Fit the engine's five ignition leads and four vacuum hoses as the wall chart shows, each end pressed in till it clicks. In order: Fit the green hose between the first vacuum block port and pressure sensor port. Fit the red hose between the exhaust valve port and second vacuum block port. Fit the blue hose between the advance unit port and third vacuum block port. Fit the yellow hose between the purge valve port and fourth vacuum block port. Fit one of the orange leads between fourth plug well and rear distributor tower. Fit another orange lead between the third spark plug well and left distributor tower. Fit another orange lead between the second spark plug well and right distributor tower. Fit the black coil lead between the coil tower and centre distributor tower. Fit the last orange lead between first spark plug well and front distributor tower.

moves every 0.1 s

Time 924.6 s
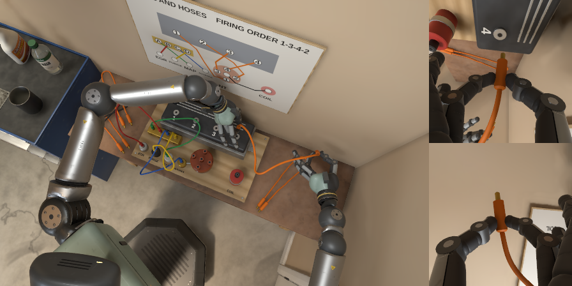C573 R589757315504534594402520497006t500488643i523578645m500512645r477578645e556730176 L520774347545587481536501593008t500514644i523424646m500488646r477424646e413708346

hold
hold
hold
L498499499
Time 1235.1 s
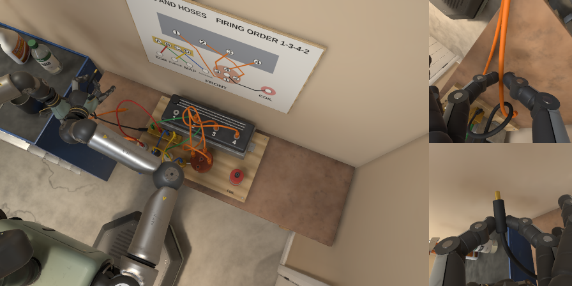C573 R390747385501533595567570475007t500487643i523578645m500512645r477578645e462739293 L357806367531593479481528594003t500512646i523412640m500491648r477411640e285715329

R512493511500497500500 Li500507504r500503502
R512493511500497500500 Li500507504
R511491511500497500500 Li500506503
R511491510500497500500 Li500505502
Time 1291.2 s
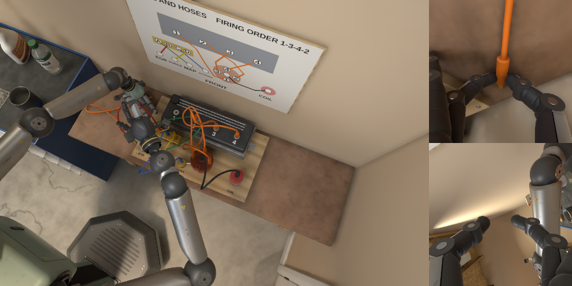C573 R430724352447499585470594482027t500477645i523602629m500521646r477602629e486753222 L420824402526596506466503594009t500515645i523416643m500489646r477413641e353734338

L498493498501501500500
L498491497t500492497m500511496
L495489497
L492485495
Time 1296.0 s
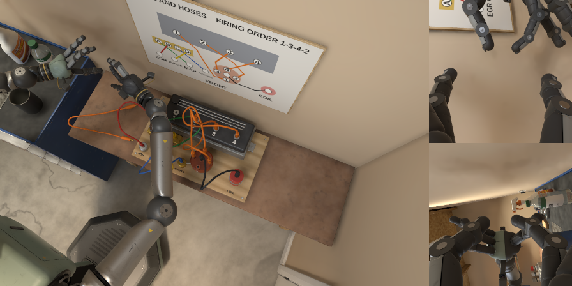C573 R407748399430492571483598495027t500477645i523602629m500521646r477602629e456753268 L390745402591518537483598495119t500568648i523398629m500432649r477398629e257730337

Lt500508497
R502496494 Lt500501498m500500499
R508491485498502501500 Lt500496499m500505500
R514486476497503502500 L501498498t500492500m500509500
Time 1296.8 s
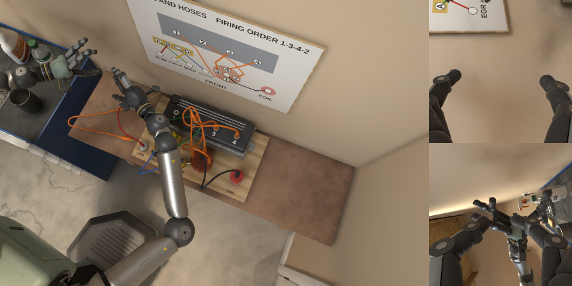C573 R416738382436494577478597489027t500477645i523602629m500521646r477602629e471756251 L391748401590523536475597500101t500561646i523398629m500442647r477398629e258729338

R514478458495505503500 L500530499515508527500t500495500m500511500
R514477457496505503500 L499531499516512530500t500494500m500511499
R513479456496505503500 L497529502516515531500t500492500m500511495e525482513
R512479458496504503500 L494528504515517532500t500491500m500512490e531478514
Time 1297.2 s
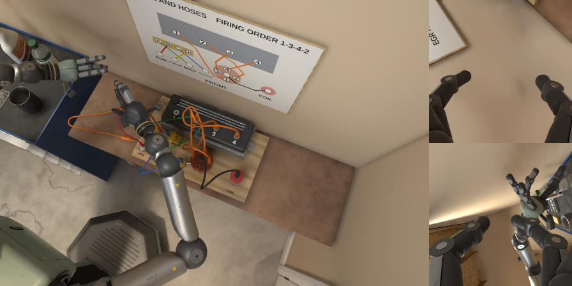C573 R421729364443497582473595484027t500477645i523602629m500521646r477602629e481756235 L390762402580552530441576528082t500555645i523398629m500456645r477398629e266724342

R509483465496503502500 L491526506514519531500t500491500m500511487e533478513
R506487475497503502500 L491526506512521530500t500491497m500510488
R502494488 L494526505510522529500t500491494m500510493
L498527502508524528500t500491491m500510497
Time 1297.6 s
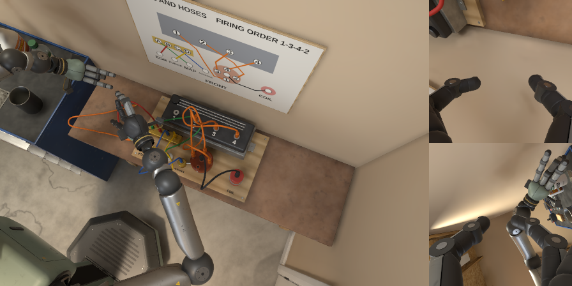C573 R424724353447500585470593481027t500477645i523602629m500521646r477602629e485754226 L386775404559578520430537560058t500545643i523398629m500470631r477398629e281715347

L504528498506526527500t500491488m500506499
L509529493504527526500t500490488m500505500
L515532488503528526500t500490492m500503500
L518534486501527523500t500492496e581497495
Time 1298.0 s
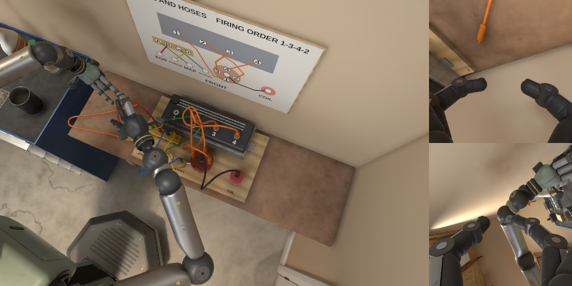C573 R424724354447500585470593481027t500477645i523602629m500521646r477602629e485754226 L389789402531595507451509587038t500533630i523398629m500477631r477398629e308709350

L520538485499521517500t500493499e571508492
L520540484499514512500t500494500m500501500e562517490
R499499499 L520537484498507510500m500502499
L520529484498502508500t500493498i500503503m500508496r500503502
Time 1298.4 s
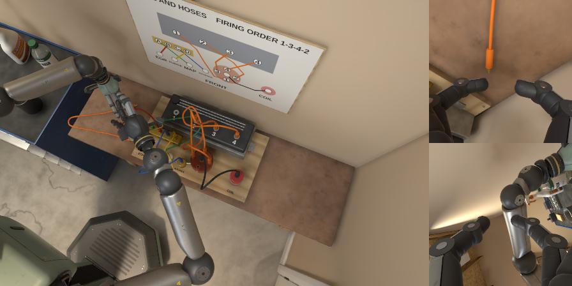C573 R424724353447500585470593481027t500477645i523602629m500521646r477602629e485754226 L397806396511599500472503596030t500526629i523398629m500478631r477398629e335714346

L517516485t500499500i500499500m500501500r500499500
L511507488t500499499i500500501m500503499r500499500
L504501493t500500501i500499499m500496502r500497498
L500500497r500498498
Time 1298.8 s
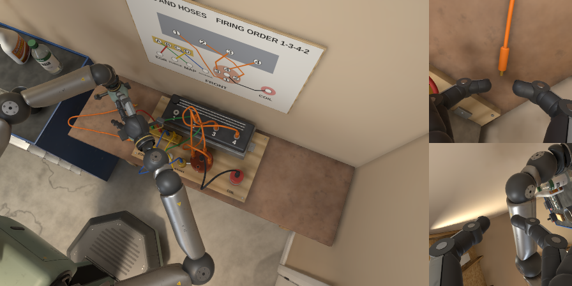C573 R425724353447499585470593482027t500477645i523602629m500521646r477602629e485754226 L403811391507600499471503596024t500523628i523398630m500482629r477397629e342718343

Lr500500499
hold
Lr500497497
Lr500496496
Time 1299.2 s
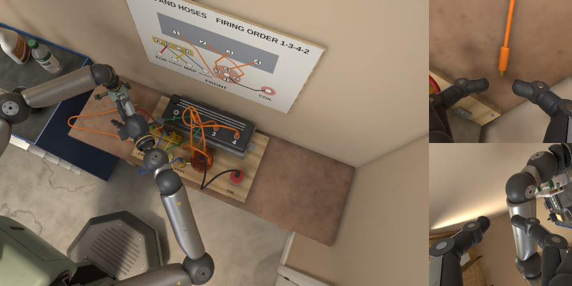C573 R425724353447499585470593482027t500477645i523602629m500521646r477602629e485754226 L403811391508600499471503596027t500523629i523398629m500479630r477400631e342718343

Lr500496496
Lr500496496
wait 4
R498499500 L497499499
hold
R498500500
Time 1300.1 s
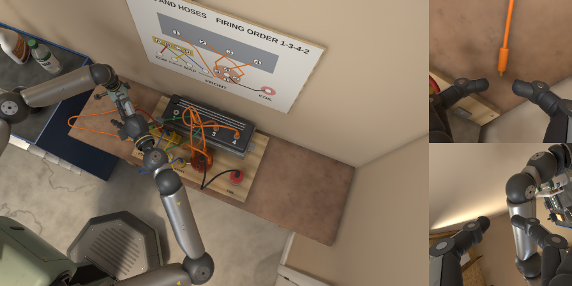C573 R424724354447499585470593482027t500477645i523602629m500521646r477602629e485754226 L403811392508600499471503596027t500523629i523398629m500479630r477399631e342718343

hold
hold
L502512500501502501500
L505525501502504502500
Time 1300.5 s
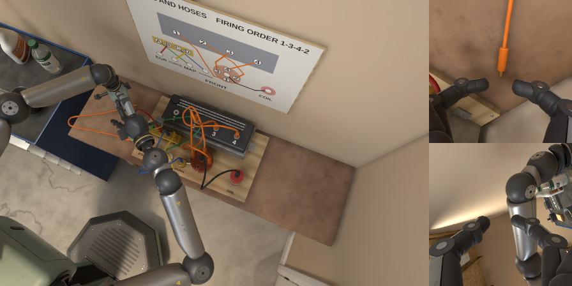C573 R424724354447499585470594482027t500477645i523602629m500521646r477602629e485754226 L403812392507600499472503596027t500523629i523398629m500479630r477399631e343719343

L505529500
L503523500501501501500
L499519499r500496496
L498515499
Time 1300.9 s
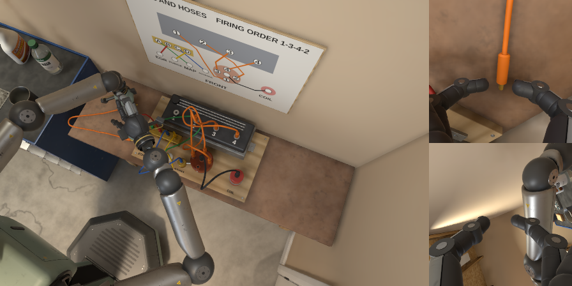C573 R425724354447499585470593481027t500477645i523602629m500521646r477602629e485754226 L405824392505600500475501597027t500523629i523397629m500479630r477399631e349727340

L498511499r500495495
L498508498
L498505499
L498503499r500497496
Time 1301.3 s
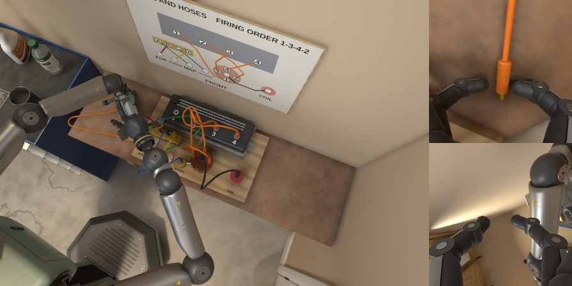C573 R424724354447499585470593482027t500477645i523602629m500521646r477602629e485754226 L405828392505600500475501597027t500523629i523397629m500479630r477396628e350730340

Lr500498497
Lr500498497
Lr500498496
L498500499r500498496
Lr500497495
Lt500498500m500501500r500499498
L498500499t500495500m500505500r500501500
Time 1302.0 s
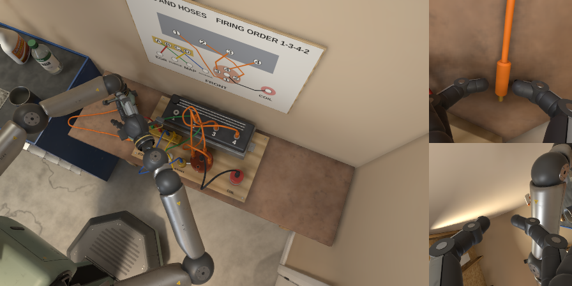C573 R424724354447499585470593482027t500477645i523602629m500521646r477602629e485754226 L405828392505600500475501597026t500522629i523397629m500479630r477397629e350731340

L498500500
Lt500496500m500505500
L498500499t500497500m500505500
Lt500497500m500505500
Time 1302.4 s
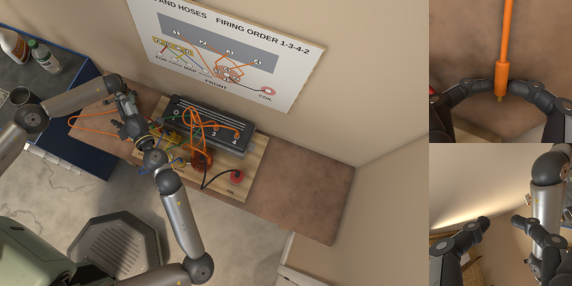C573 R424724354447499585470593482027t500477645i523602629m500521646r477602629e485754226 L405828393505600500475501597015t500518629i523397629m500485630r477400631e351731340

Lt500497500m500505500
Lt500496500m500505500
Lt500500499m500502499
Lt500497498i500503503m500506497r500499499
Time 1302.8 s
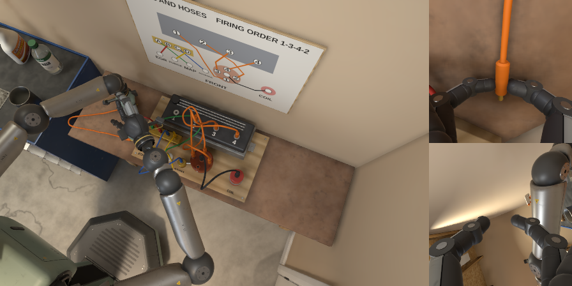C573 R424724354447499585470593482027t500477645i523602629m500521646r477602629e485754226 L405828393505600500475501597012t500517630i523397629m500487631r477400631e351731340

L498498499t500494496i500506505m500510494r500502502
L498495499t500491495m500514492r500505504
L498490498i500506505r500507506
L498485498i500506505r500508506
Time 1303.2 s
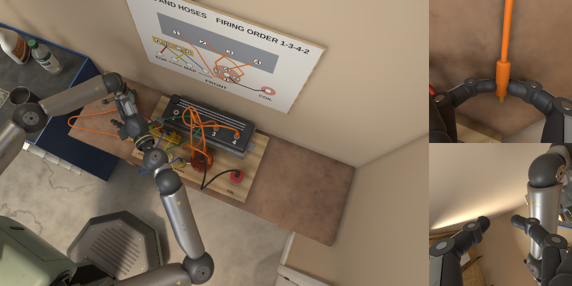C573 R424724354447499585470593482027t500477645i523602629m500521646r477602629e485754226 L405826393505600500475501597009t500516629i523404634m500489630r477404635e350730340

L498477498i500507505
L498470499i500507505r500506504
L495462498501499498500r500505503
L491455498501497495500i500505503r500505503
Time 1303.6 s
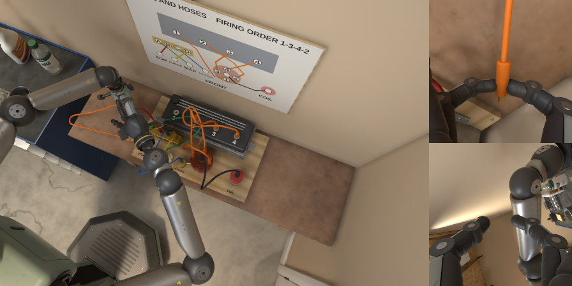C573 R425724354447499585470593482027t500477645i523602629m500521646r477602629e485754226 L404812393507600502474500597009t500516629i523411640m500489630r477411640e345721342

L487453498502494490500t500492496r500505503
L486453498504491485500r500505503e433473517
L487452498505488480500i500503502e424480513
L488453497504487477500
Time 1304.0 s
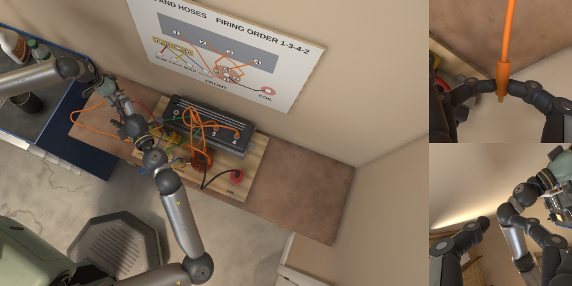C573 R424724354447500585470594481027t500477645i523602629m500521646r477602629e485754226 L399791393530595511460502592009t500516629i523415642m500489630r477416643e317709349

R496501506504498496500 L487455497504487476500
R491505519512494491500 L487457498503488475500
R486509530520490486500 L487459498501488474500
R484510533527489483500 L487462499500489474500i500499499m500513493r500501500
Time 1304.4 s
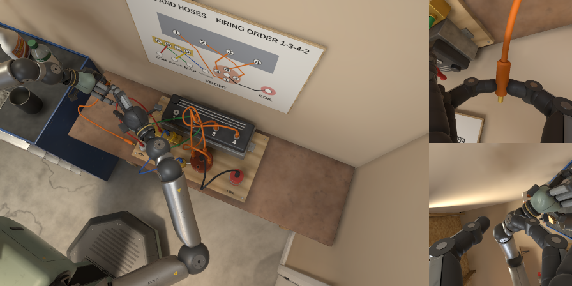C573 R420726363437491577486599500027t500477645i523602629m500521646r477602629e481756233 L395772393560577523447516583009t500516629i523416643m500489630r477417643e285712348

R485510533531489482500 L487462499500490474500
R485509531533490483500 L487461498500491474500e452516483
R484508530534491484500 L488459497499492474500i500502501r500503501
R483509529534493486500 L488458497498493474500
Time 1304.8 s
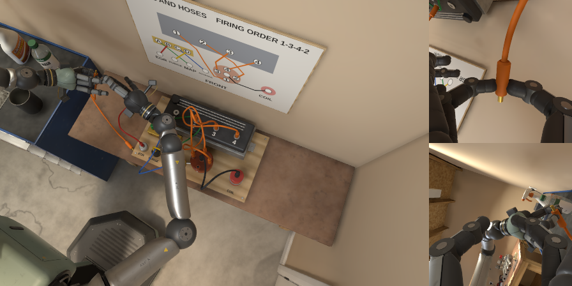C573 R412730377422475558506588547027t500477645i523602629m500521646r477602629e471755251 L389755393580550532446538575009t500516629i523416643m500489630r477419644e263719340

R483508529531495489500 L489460499498494475500i500503501r500504502
R483506527526496492500 L490464499498496479500
R482503524521497494500 L491466498498497481500
R479503514512499497500 L494466497498498484500i500503501
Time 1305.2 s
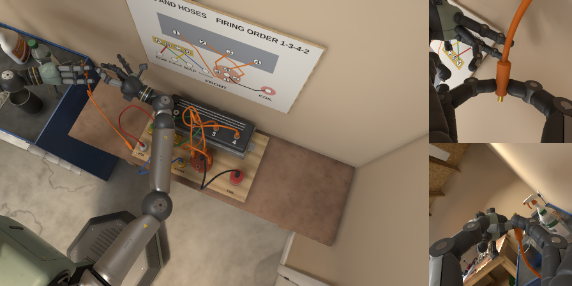C573 R404733388416466542511565575027t500477645i523602629m500521646r477602629e452750271 L385739393590525537456556570009t500516629i523419644m500489630r477422645e252724333

R476503503 L496469498498499488500
R485501498 L499478497500500493500
R496499497
L501499499500500499500
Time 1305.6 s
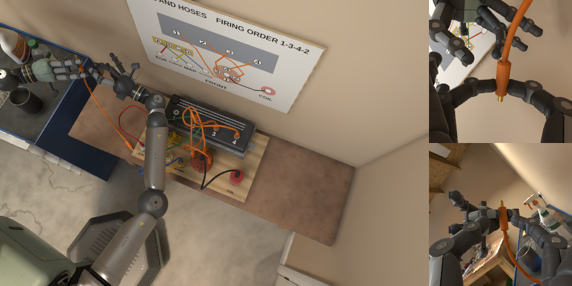C573 R398734388416466542512564576027t500477645i523602629m500521646r477602629e448751273 L385732392591517537461560570009t500516629i523421645m500489630r477422645e250725332

R500500499500500500500
hold
hold
hold
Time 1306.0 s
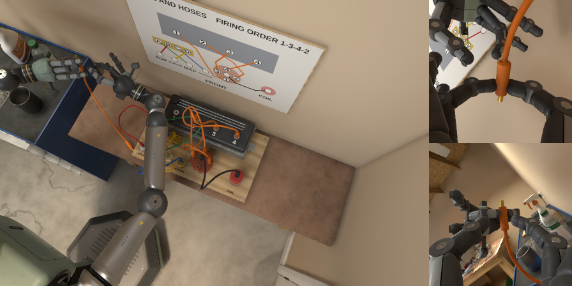C573 R398734389416466542512564576027t500477645i523602629m500521646r477602629e448751274 L384732393591517537461561569009t500516629i523421645m500489630r477422645e250725332

hold
R502499497 L502498498
R502499497 L503498497
R502498497
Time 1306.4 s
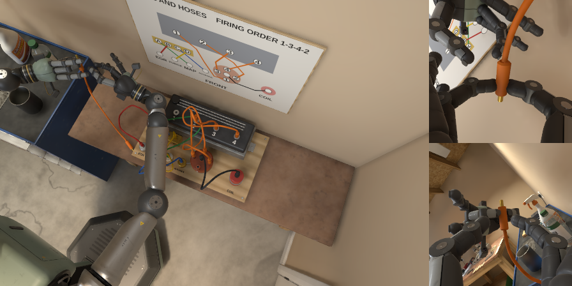C573 R399734389416466542512564576027t500477645i523602629m500521646r477602629e448751273 L385732393591517537461561569009t500516629i523421645m500489630r477422645e250725332

R501498497
hold
hold
R490501500501498497500
R481502502502495494500
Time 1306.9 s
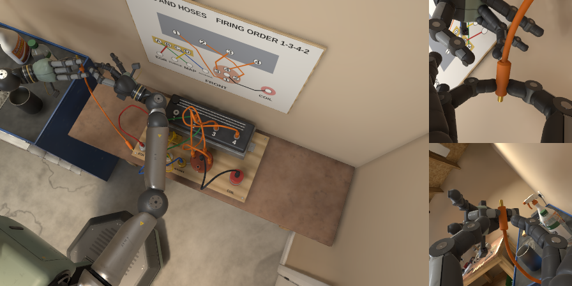C573 R398734389415467541512563577027t500477645i523602629m500521646r477602629e447750274 L385732392591517537461561569009t500516629i523421645m500489630r477422645e250725332

R478502501502495494500
R480502499502496496500
R484502497501498497500
R487501497
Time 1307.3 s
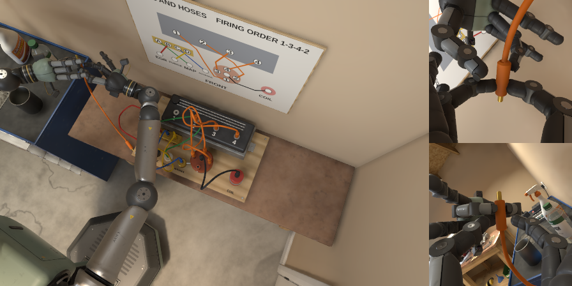C573 R388736390410472535511561579027t500477645i523602629m500521646r477602629e441746279 L385732393591517537461561569009t500516629i523421645m500489630r477422645e250725332

R494501497500500500500
hold
L500499499
hold
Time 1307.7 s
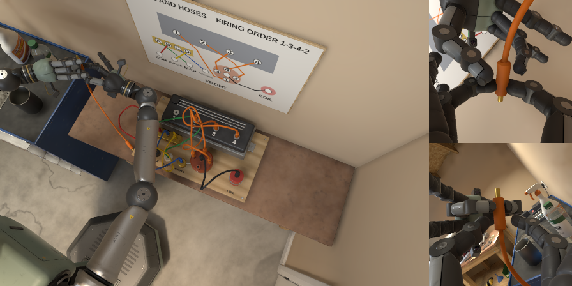C573 R387736390410472535511561579027t500477645i523602629m500521646r477602629e440747279 L385732393591517537461561569009t500516629i523421645m500489630r477422645e250725332

hold
hold
R500498497
R499498497
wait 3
R501499498t500504500m500497500
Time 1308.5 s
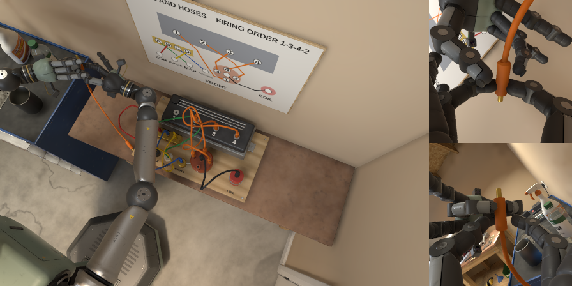C573 R387736390410472535511561579027t500477645i523602629m500521646r477602629e441747279 L385732393591517537461561569009t500516629i523421645m500489630r477422645e250725332

R502499498t500505500m500496500
Rt500505500m500496500
Rt500505500m500496500
Rt500505500m500496500
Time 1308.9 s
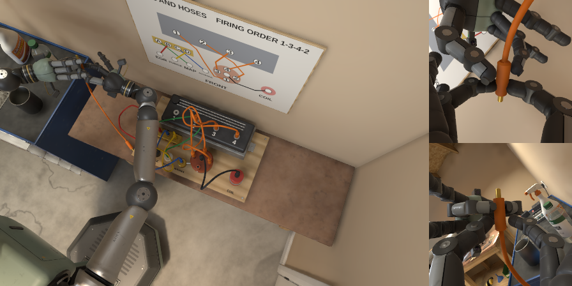C573 R387736390410472535511561579018t500482645i523602629m500517646r477602629e440747279 L385732393591517537461561569009t500516629i523421645m500489630r477422645e250725332

Rt500505500m500496500
Rt500505500m500496500
Rt500500499m500495500
Rt500508497i500499501m500487495
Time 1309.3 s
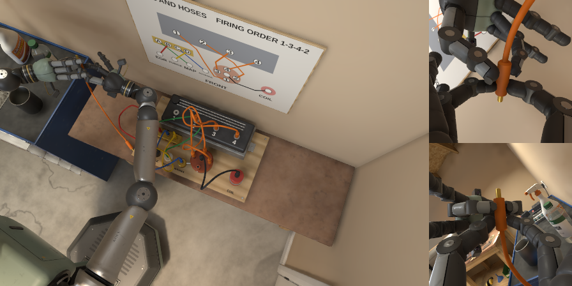C573 R387736390410472535511561579012t500485645i523602629m500515647r477602629e440747279 L385732393591517537461561569009t500516629i523421645m500489630r477422645e250725332

Rt500524487i500496504m500465478r500497503
Rt500538474i500494505m500451457r500494505
Rt500540470i500494505m500449451r500492506
Ri500494505m500449452r500493505
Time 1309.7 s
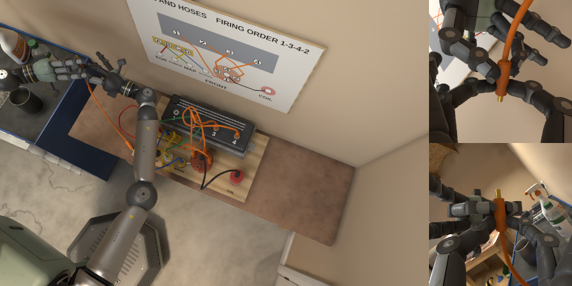C573 R387736390410472535511561579007t500487644i523597634m500512645r477597634e440746279 L385732393591517537461561569009t500515629i523421645m500489630r477422645e250725332

Rt500538472i500494505m500448452r500494505
Rt500538473i500493505r500493504
Rr500493504
Rr500494504 Lt500496498m500507497
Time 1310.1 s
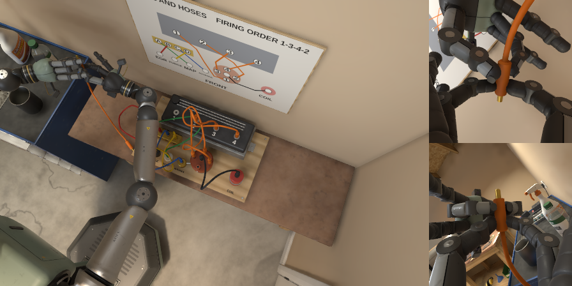C573 R387736390410472535512561579007t500488643i523590639m500512645r477589640e440746279 L385732393591517537461561569009t500515629i523421645m500489631r477422645e250725332

Ri500496503r500493504 Lt500501500m500501500
Ri500495503r500493504 Lm500499500
Lt500501500
Ri500499500m500448451r500496502 Lt500501500m500499499
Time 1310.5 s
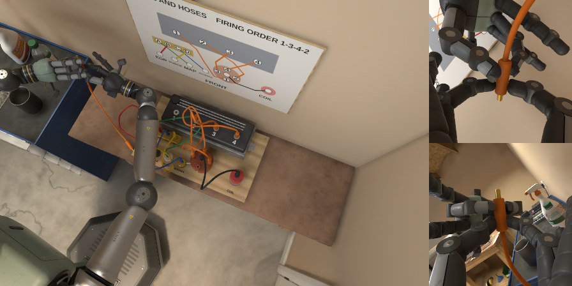C573 R387736390410472535511561579007t500488643i523585643m500512645r477581644e440746279 L385732393591517537461561569012t500517629i523421645m500487632r477422645e250725332

Ri500499500r500497501 Lt500502500m500499499
Ri500498501r500497501 Lt500506499i500497499m500494499r500497499
Ri500496502 Lt500509499i500488493m500490499r500486492
Lt500506500i500483490m500492500r500482489
Lt500503500i500484490r500483489
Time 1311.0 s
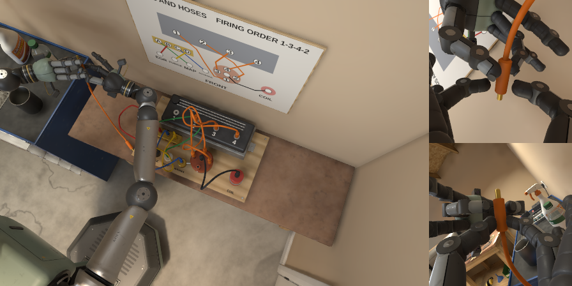C573 R387736390410472535511561579007t500488643i523582644m500512645r477578645e440747279 L385732393591517537461561569027t500524628i523412640m500479630r477412640e250725332

Ri500498501 Li500487491r500487491
Li500492493r500492493
L496498496i500494495r500495496
L490497494
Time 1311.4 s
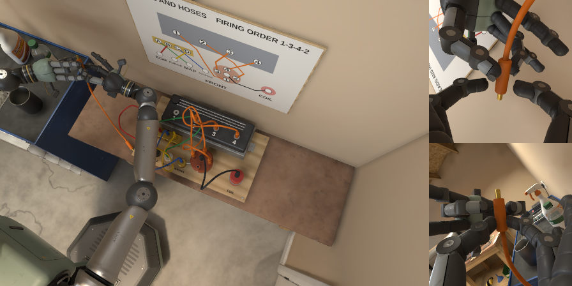C573 R387736390410472535511561579007t500488643i523580644m500512645r477578645e440747279 L384732392591517537461561569029t500524628i523400631m500478631r477399631e250725331

L481496490r500498498
L473496486
R500491499500503500500 L469496484
R499480501498507500500 L469497484
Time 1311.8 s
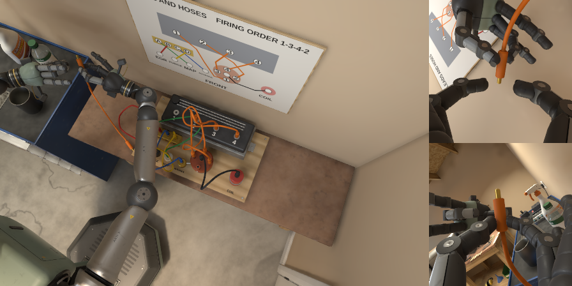C573 R387735390411472536513561578007t500488643i523580644m500512645r477578645e441746278 L374731388591517537461561569029t500524628i523397629m500478631r477401632e241727323

R499469503496512500500 L476498486r500498498
R499462504494517499500 L485499489
R499458506493521499500 L492499493
R498456507493523500500e518486491 Lr500498498
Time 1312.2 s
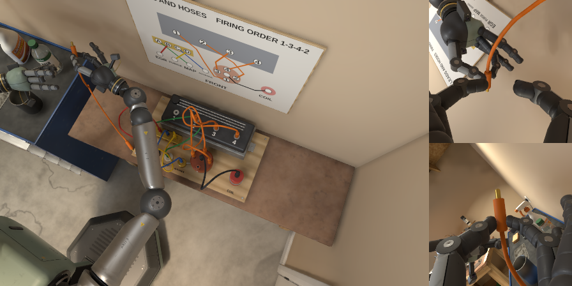C573 R386720393422476558531566568007t500488643i523580644m500512645r477578645e454742272 L366730384591517537461561569029t500524628i523397629m500478631r477402633e236728316

R496459509493521500500e507485497
R495462510494518499500 Lr500495496
R494468511496512499500
R494474512
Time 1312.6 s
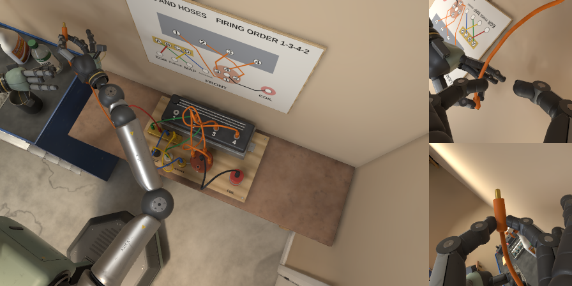C573 R384704399439483577547571553007t500488643i523580644m500512645r477578645e455734272 L366730384591517537461561569029t500524628i523397629m500478631r477401632e235728316

R495481511
R496485509500501501500t500537474i500499500m500448450 Lr500498498
R496489507
R496490505 L500499498
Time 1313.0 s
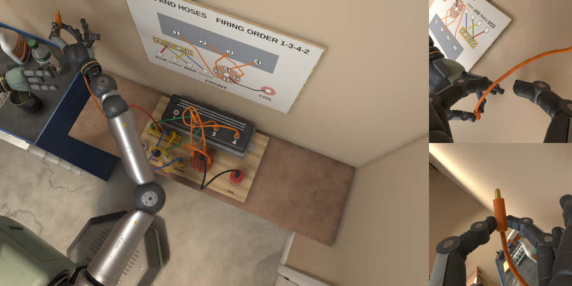C573 R382698404440483578547572552007t500488643i523579645m500512645r477578645e449729276 L366730384591517537461561569029t500524628i523397629m500478631r477399631e235728316

R498493502i500498501 Lr500497498
hold
Lr500498498
hold
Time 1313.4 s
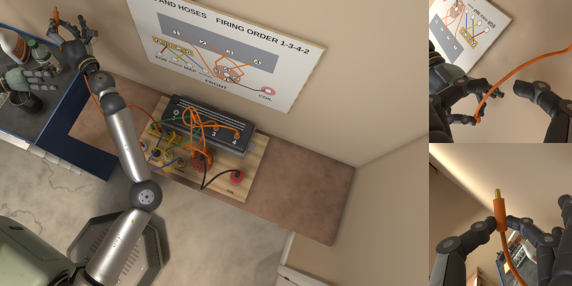C573 R382696405440483578547572552007t500488643i523578645m500512645r477578645e448728277 L366730384591517537461561569029t500524628i523397629m500478631r477398629e235728316

hold
hold
hold
R500499499 L499499499
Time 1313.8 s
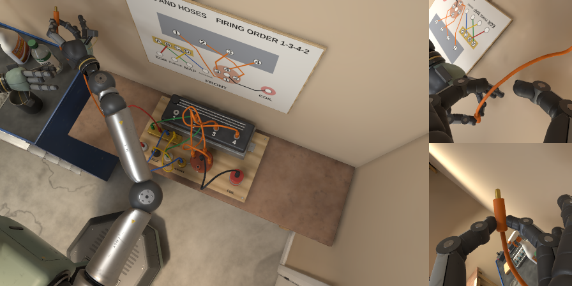C573 R382696405441483578547572552007t500488643i523577646m500512645r477578645e448728277 L366731384591517537461561569029t500524628i523397629m500478631r477397629e235728316

hold
hold
hold
Lt500500501
Lt500506508m500493507
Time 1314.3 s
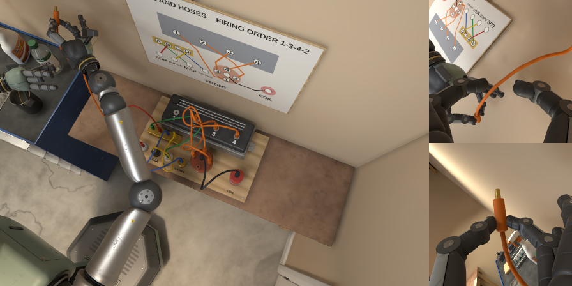C573 R382696405441483578547572552007t500488643i523577646m500512645r477578645e447728277 L365731384591517537461561569029t500524629i523397629m500478631r477397629e235728316

Lt500521516m500476515
Lt500541517m500463516
Lt500544510m500460510
Lt500534502m500468502
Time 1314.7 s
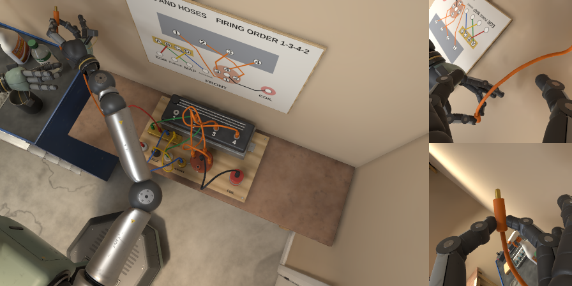C573 R382696405441483578547572552007t500488643i523577646m500512645r477578645e447728277 L365731384591517537461561569107t500563647i523397629m500438648r477397629e235728316

Lt500519498
hold
hold
L491504488t500498500m500502500
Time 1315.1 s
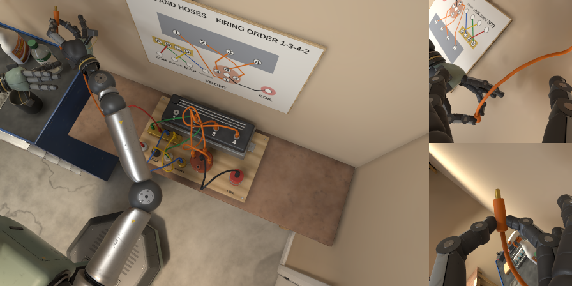C573 R382697405441483578547572552007t500488643i523577646m500512645r477578645e447728277 L365731383591517537461561569126t500575645i523397629m500426647r477397629e235728316

L483513479500499502500t500494500m500506500
L486527474501497508500t500491500m500509500
L496541474503495515500t500490500m500510500e497504494
L505549476503494522500t500490499m500510499
